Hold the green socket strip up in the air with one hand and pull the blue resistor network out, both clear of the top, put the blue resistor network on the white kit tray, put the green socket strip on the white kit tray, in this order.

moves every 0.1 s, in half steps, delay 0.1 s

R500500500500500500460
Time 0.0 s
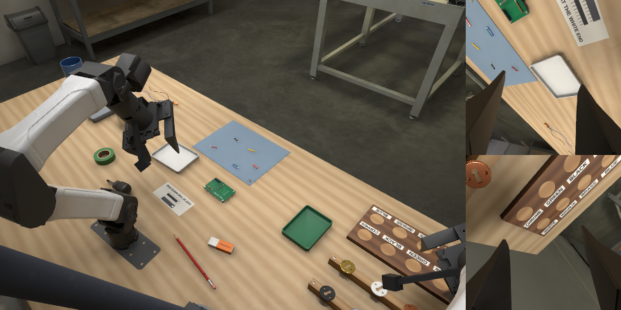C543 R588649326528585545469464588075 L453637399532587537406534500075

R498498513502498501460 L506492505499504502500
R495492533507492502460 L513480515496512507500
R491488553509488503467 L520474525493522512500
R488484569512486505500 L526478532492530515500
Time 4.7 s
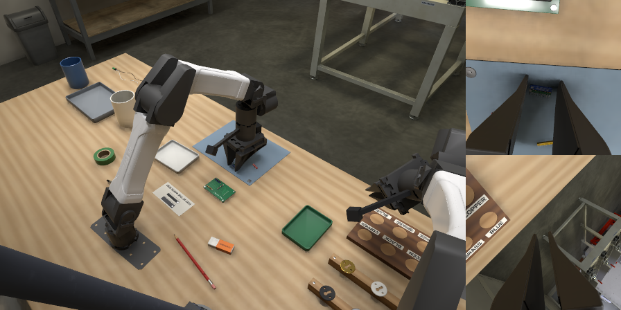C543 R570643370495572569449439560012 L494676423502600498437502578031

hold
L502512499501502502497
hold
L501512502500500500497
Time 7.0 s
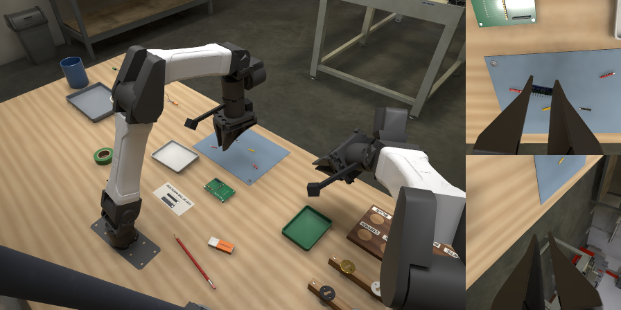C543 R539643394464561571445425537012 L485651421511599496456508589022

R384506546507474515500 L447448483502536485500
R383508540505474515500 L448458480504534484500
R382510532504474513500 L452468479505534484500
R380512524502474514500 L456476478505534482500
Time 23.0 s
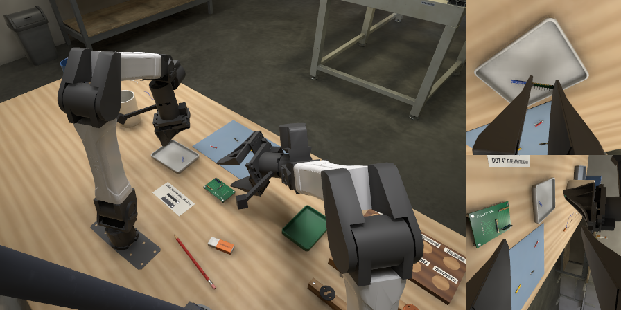C543 R490650394426542553459410514075 L442662439513599506490495599022

hold
hold
L499500502500500500500
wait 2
L499524504
L500550506498500499500
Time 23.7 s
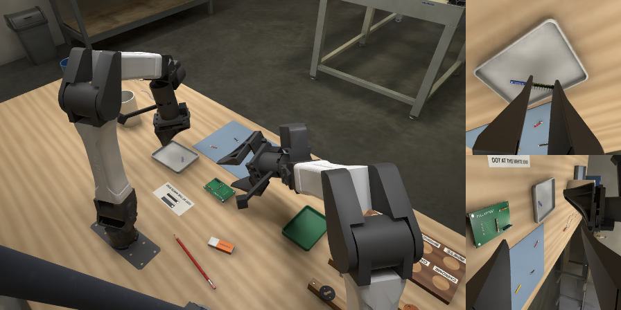C543 R490650394426542553459410514075 L441663439513599506489495599022

L501560504
L501552502
L501536502
L500526500498500499500
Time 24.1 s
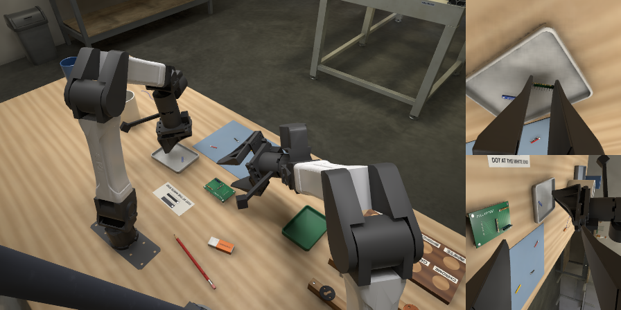C543 R490650394426542553459410514075 L442673440514599505490496599022

L498518499
L499514498
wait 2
L499508498
L499506498498500501511
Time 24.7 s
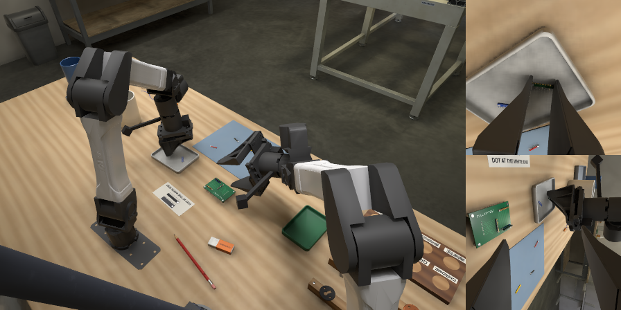C543 R490650394426542553459410514075 L442675441514599505489497599022

hold
L498506499
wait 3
L499500498
L499484496
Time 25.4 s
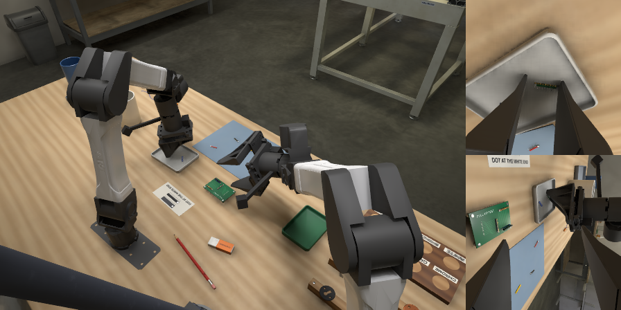C543 R490650394426542553459410514075 L442674441514599505489497599033

L497464497
L496438499
L495418497502500499540
L486402490504496499540
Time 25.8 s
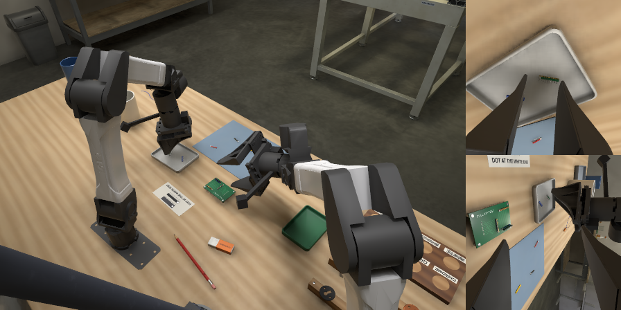C543 R490650394426542553459410514075 L441667440514599503489498599034

L478394477502494499531
L465398461502490499500
L456418445500486500500
L452470431500484500500
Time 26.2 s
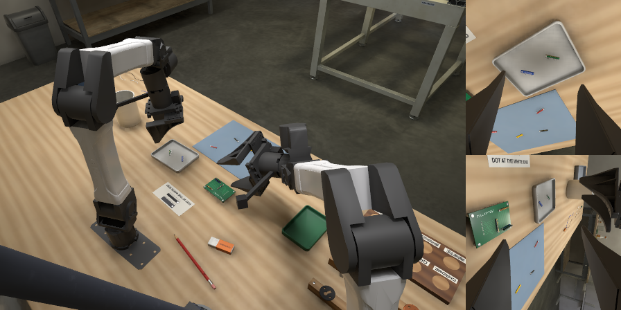C543 R490650394426542553459410514075 L436647434514599506484497599075

L457522428499486498500
L473554446499490498500
L487556473
L496534495
